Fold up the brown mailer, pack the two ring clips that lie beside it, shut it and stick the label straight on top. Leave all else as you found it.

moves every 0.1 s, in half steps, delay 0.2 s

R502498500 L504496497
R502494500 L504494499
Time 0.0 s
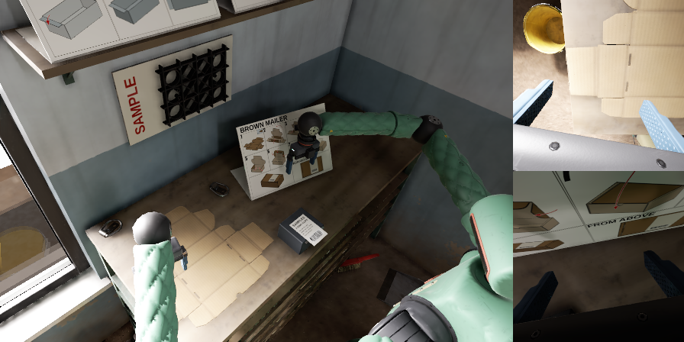C544 R559730496500600500584500554110e683689518 L451720365500600500584500554110e485714254

R502490500e488498498 L504490499e500474500
R504482499e490492500 L504484497e500468500
R504476499e492482499 L504476497
R504470497e490478500 L504468497e500452500
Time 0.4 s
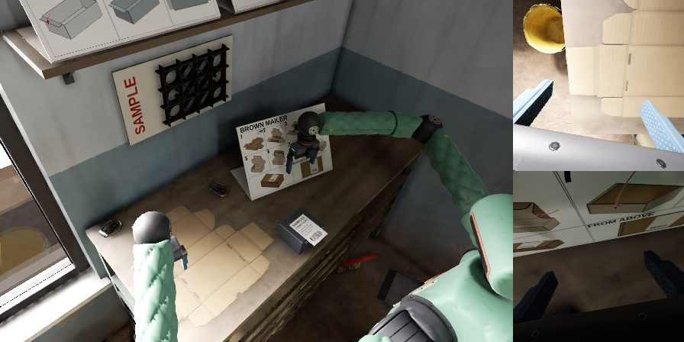C544 R559729496500600500584500554110e683688518 L451719365500600500584500554110e485713254

R502466500e488474498 L504464499e498448500
R502456500e488468498 L502456500e498438500
R502452500e488464498 L504452497e500436500
R502444498e488456498 L504442497e500426498
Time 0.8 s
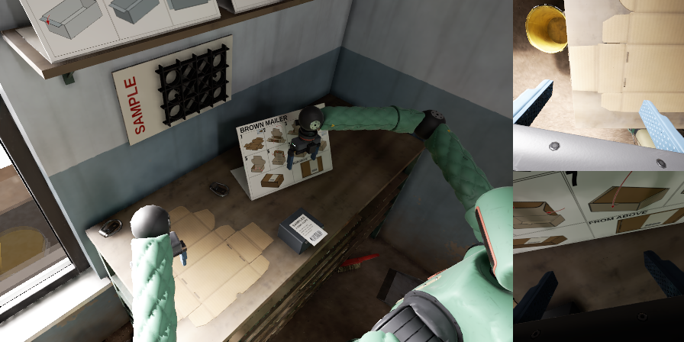C544 R559722496500600500584500554110e683681518 L451712365500600500584500554110e485706254

R504448497e488458498 L504446497e500430500
R504456499e490466500 L504456499e500438500
R502456502e488464500 L504456499e500438500
R502452500e488458498 L504450499e500432500
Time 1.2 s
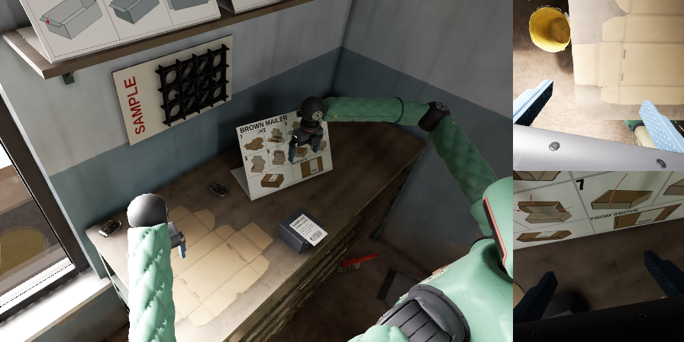C544 R559711496500600500584500554110e683672518 L451701365500600500584500554110e485696254

R504454497e488462498 L504454497e500436500
R504458497e488468500 L504458497e500440500
R504454499e488464500 L504454497e500434500
R502450500e488458498 L504448499e500428500
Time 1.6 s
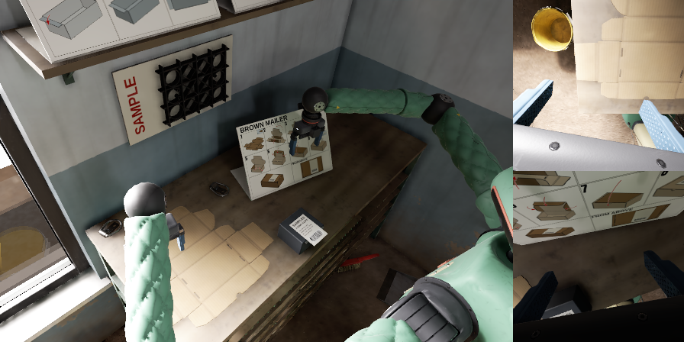C544 R559704496500600500584500554110e683663518 L451693365500600500584500554110e485687254

R504456499e488462498 L504456499e500436500
R504460499e488468498 L504462497e500442500
R502462500e488470498 L504460497e502442500
R502464500e486472498 L504462499e500444500
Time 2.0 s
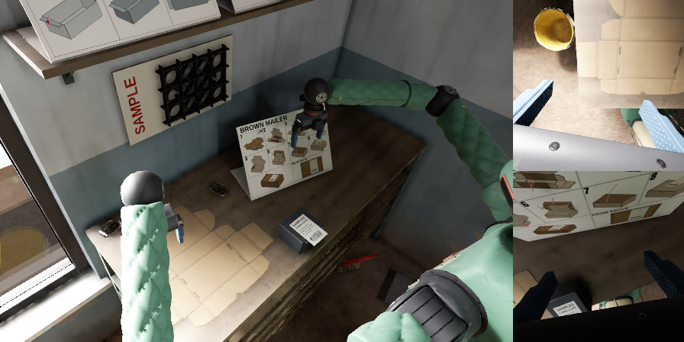C544 R559695496500600500584500554110e683654517 L451684365500600500584500554110e485679254

R504462499e488470500 L504460499e500440500
R504454499e488464500 L504454497e500432498
R504452499e488460498 L506452497e502432500
R504458499e488466498 L506458497e500438500
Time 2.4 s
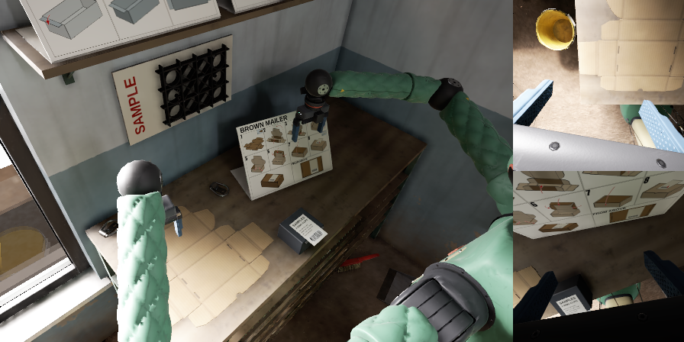C544 R559686496500600500584500554110e683646518 L450675365500600500584500554110e485671254

R502462500e486470498 L504462497e500440500
R502460498e486468498 L502460500e500436500
R502458498e488466498 L504456499e500436500
R504464499e488470498 L504462497e500442500
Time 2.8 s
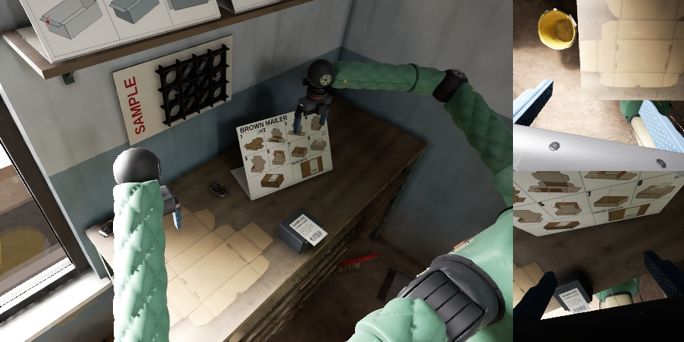C544 R559679496500600500584500554110e683638518 L450669365500600500584500554110e485663254

R504466499e488474500 L506466497e500444498
R504458499e488468500 L504458497e500436500
R504450499e486460498 L504448499e500428500
R504452499e488460498 L504452499e500430500
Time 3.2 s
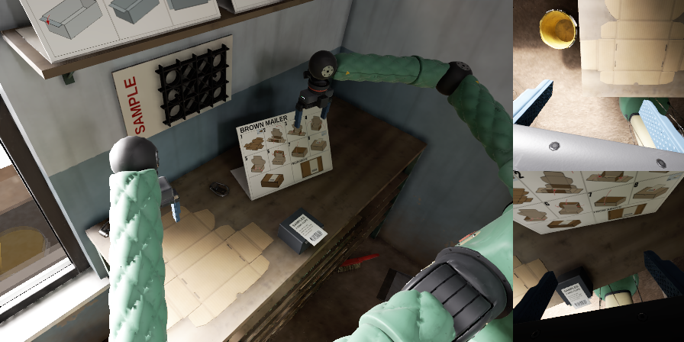C544 R559670496500600500584500554110e683631518 L450660365500600500584500554110e485655254

R504456499e486464498 L506456497e500432498
R502454500e486464498 L506456497e500430498
R502454500e486464498 L504456497e500430498
R504456499e486464498 L504454497e500430500
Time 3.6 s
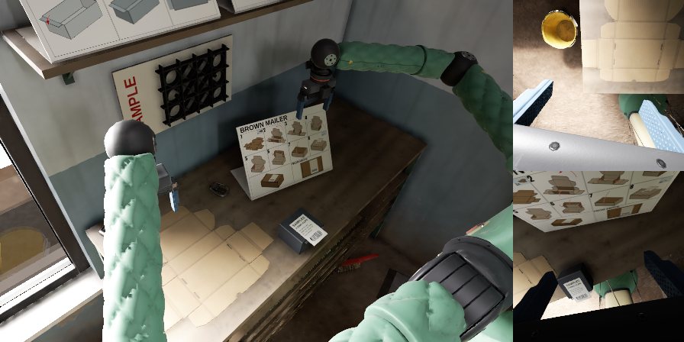C544 R559662496500600500584500554110e683622518 L451652365500600500584500554110e485647254

R504456497e488462498 L504454497e500430500
R504456497e486464498 L506454499e500432500
R504456499e486464498 L506456499e500434500
R504454499e486462498 L504454497e500430500
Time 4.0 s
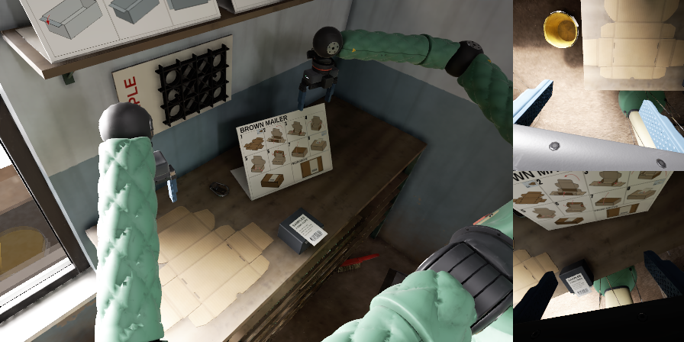C544 R559654496500600500584500554110e683613518 L450643365500600500584500554110e485638254

R504452499e486462498 L504454497e500428498
R504456499e486464498 L506456497e500430500
R504456499e486464498 L506454499e500430500
R504454499e486462498 L504452499e500428500
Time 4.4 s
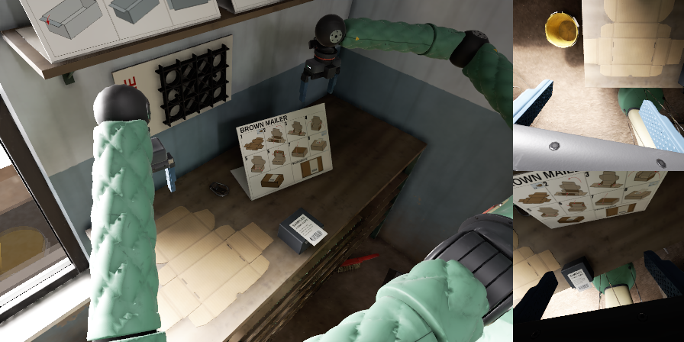C544 R559645496500600500584500554110e683604518 L450635365500600500584500554110e486629254

R504452499e486460498 L504450497e500426500
R504456499e486462498 L506456497e500430498
R504460497e486464498 L506460497e500432498
R504468497e486470498 L506468497e500440498
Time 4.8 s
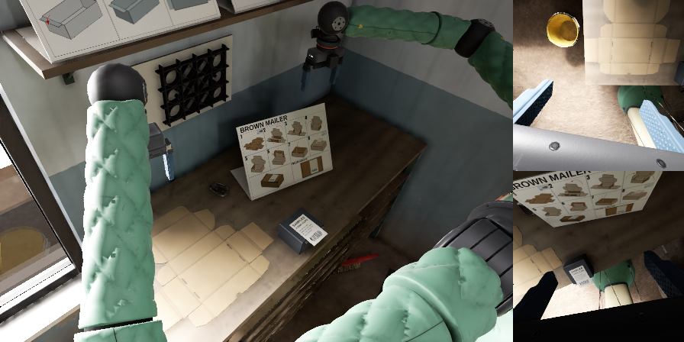C544 R559636496500600500584500554110e684595518 L450625365500600500584500554110e485620254

R502474500e484478499 L504474497e500446500
R502480500e484488499 L504480499
R504488499 L504486499
hold
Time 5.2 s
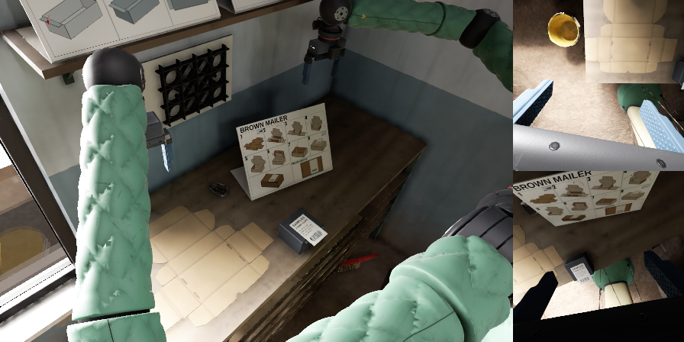C544 R559631496500600500584500554110e683589518 L450620365500600500584500554110e486615254

L506494497
hold
L506496497
hold
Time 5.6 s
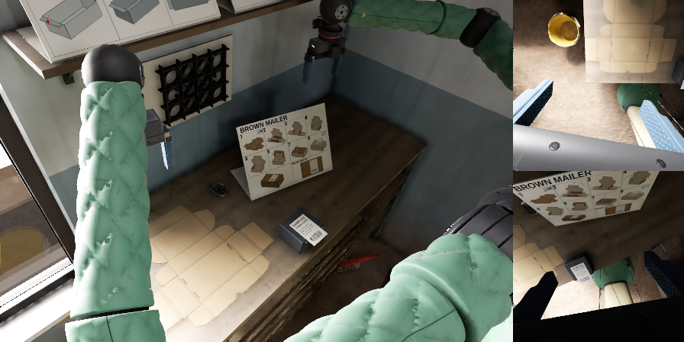C544 R559631496500600500584500554110e684589518 L450620365500600500584500554110e486615254

R504492499 L506492497
R504480499e486486498 L506478497e498452500
R504462499e484468499 L504460499e498434500
R504446499e484456499 L504446499e498420500
R506448497e484458499 L508448497e500420498
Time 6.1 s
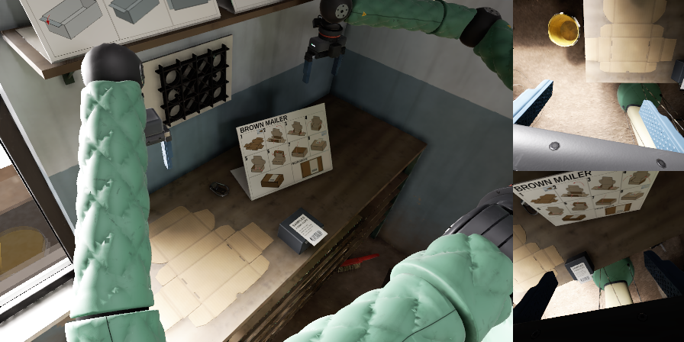C544 R559628496500600500584500554110e684585518 L450618365500600500584500554110e485611254

R504448497e483458497 L508450497e502420498
R504460499e484466499 L506460497e500430498
R502478500e486482498 L504476497
Re486496498
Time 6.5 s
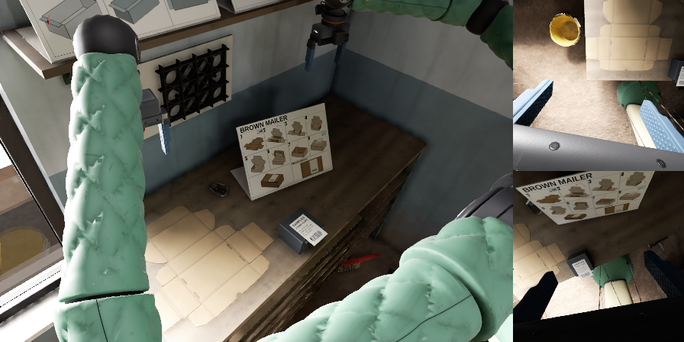C544 R559618496500600500584500554110e684576518 L451608365500600500584500554110e486602254

hold
hold
hold
hold
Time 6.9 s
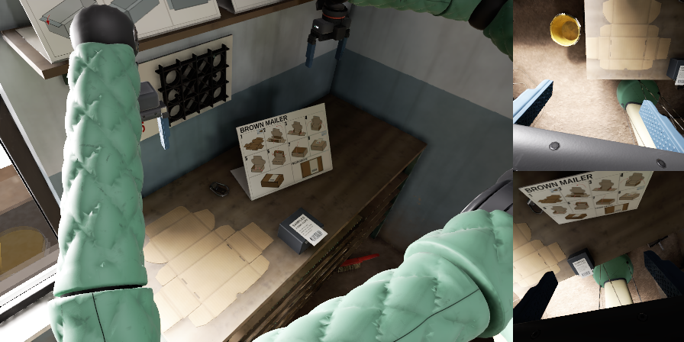C544 R559617496500600500584500554110e684575518 L450606365500600500584500554110e486601254

L506496497
L506500499500502500500
L505508503502504500500
L505514507502506498500
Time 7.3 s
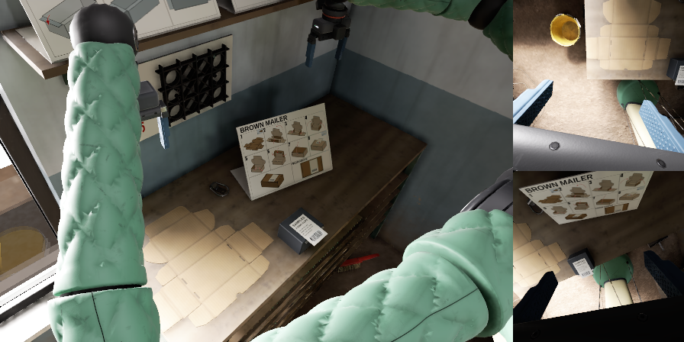C544 R559616496500600500584500554110e684575518 L450606365500600500584500554110e486602254

L506522509504506497500e498484502
L508526513504508497500e497492505
L511534517506512497500
L511538518506514497500e497492505
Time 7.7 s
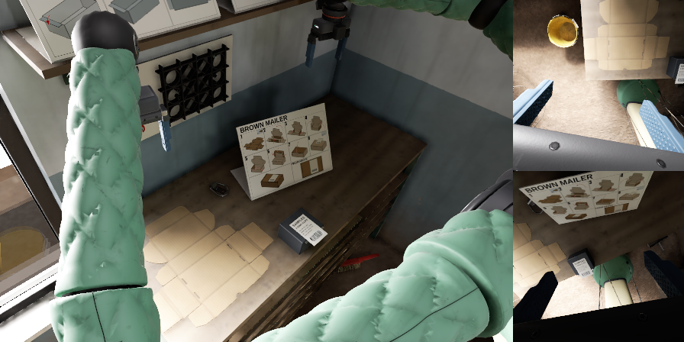C544 R559616496500600500584500554110e684574518 L451610367502600502586498551110e485605255

L514544522507514495500e498494502
L517550528507516495500e494504513
L519554533508520497500e493512517
L522556539510522496500
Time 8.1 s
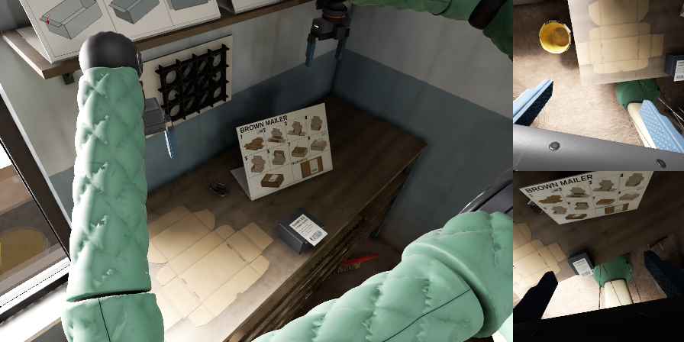C544 R559616496500600500584500554110e684575518 L452620372505600506590493542110e485611256

L525560545511522494500
L528560550512522496500e490514524
L533562555512526496500e487522532
L538558559512526496500e487544543
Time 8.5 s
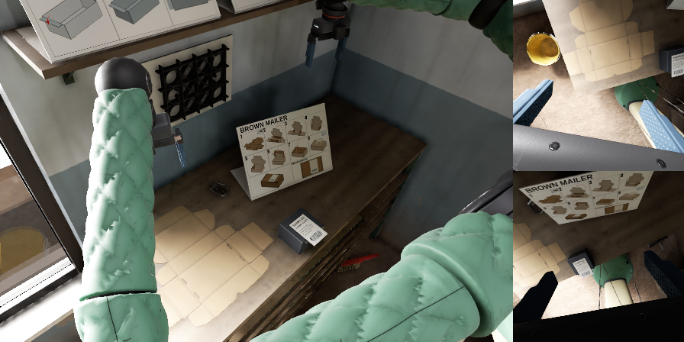C544 R559616496500600500584500554110e684575518 L456632382510599511595487527110e484613259

L543560566514528496500e486566555
L548560571516530497500e487564559
R504498499 L550558573516530497500e487558559
L554554572514530498500e487552559
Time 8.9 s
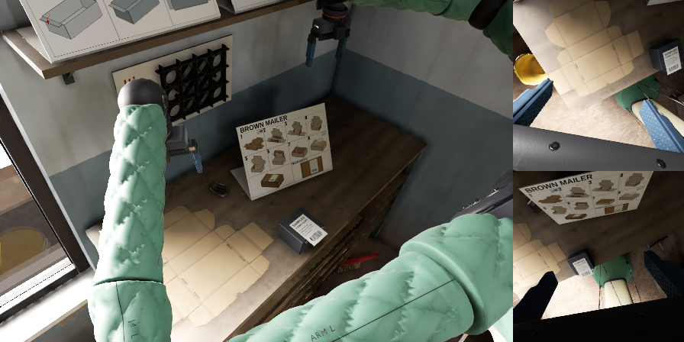C544 R559616496500600500584500554110e684575518 L463646395516597516598483506110e482619266

L560550573514530500500e486548567
L565546575514532500500e487544569
L567544574514532500500e487538569
L566540572514532500500e488536565
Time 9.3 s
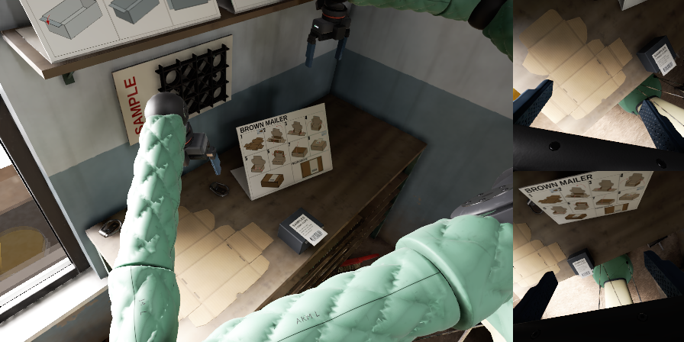C544 R559617496500600500584500554110e684575518 L474658410521595521597482483110e480626276

L568538568514530502500e488528567
L567534564512528502500e488522565
L569530562512528502500e488518567
L566526556512528502500e490518564
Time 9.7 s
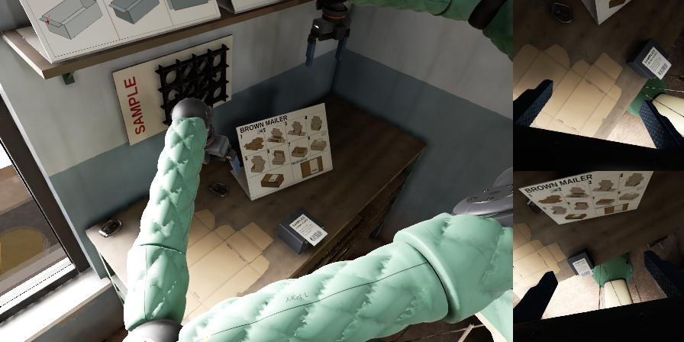C544 R559617496500600500584500554110e684575518 L489668427527593525590486458110e477630287

L562522549511526502500e491514560
L558520543511524504500e493510558
L555518542511524504500e493506556
L548516535509520503500e494506552
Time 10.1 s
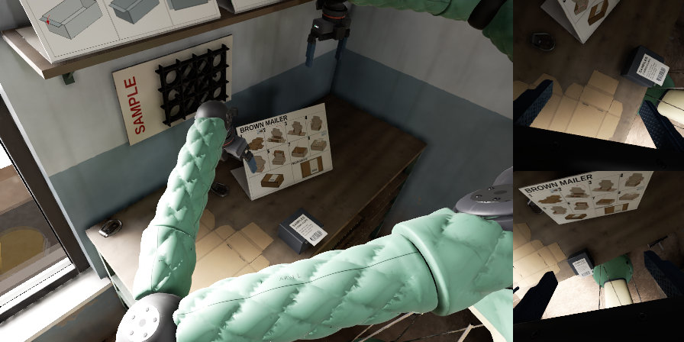C544 R559616496500600500584500554110e684574518 L502674438530592527580492440110e475631297

L545512531507518503500e494504550
L540510524507516503500e497506543
L533508519504514501500e496502537
L527506514504510501500e497502533
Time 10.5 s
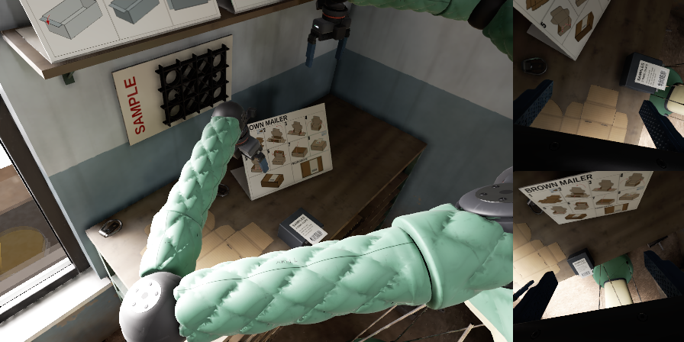C544 R559617496500600500584500554110e683574518 L510677444531591527572496431110e474630304

L520502513504508501500e498506529
L515500508e500508524
hold
L506498499
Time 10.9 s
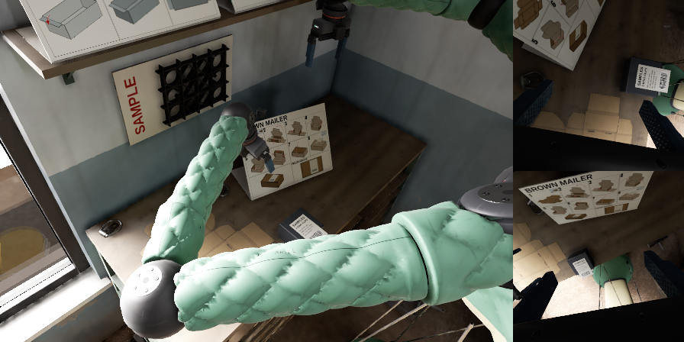C544 R559617496500600500584500554110e683574518 L514679448533590528566499425110e474630308

hold
hold
L502496500
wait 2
L506494499
L506492499
hold
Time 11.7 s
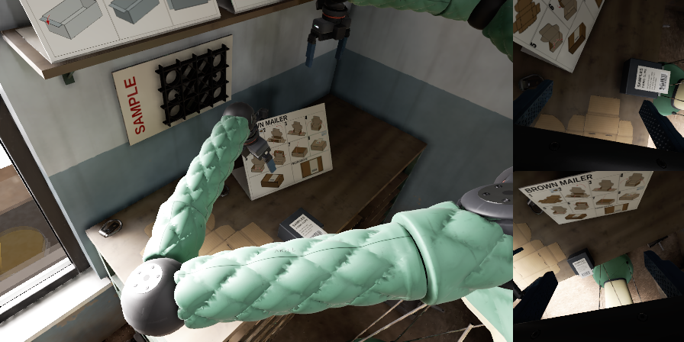C544 R559617496500600500584500554110e683575518 L515679448533590528567499425110e474630308

hold
hold
B500502500
B498506501
B497511501
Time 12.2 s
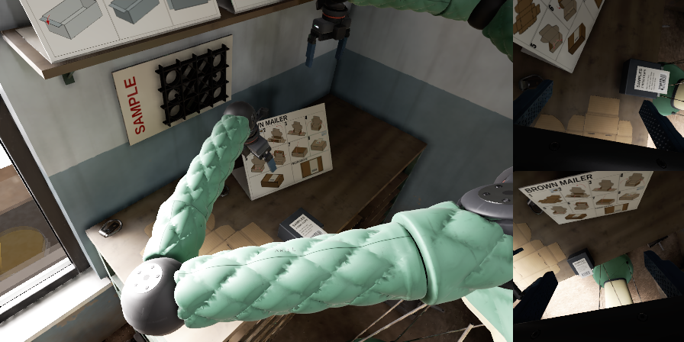C544 R559617496500600500584500554110e683575517 L515679448533590528567499425110e473630308

B495517501
B493524502
B492529503
B491534504
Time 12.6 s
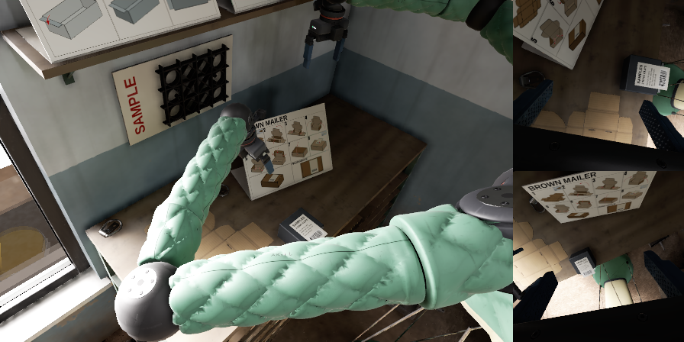C544 R555617492500600500584500554110e678574512 L511679443532590528567499426110e469630301

B489538504
B487543504
B487547505
B486549505
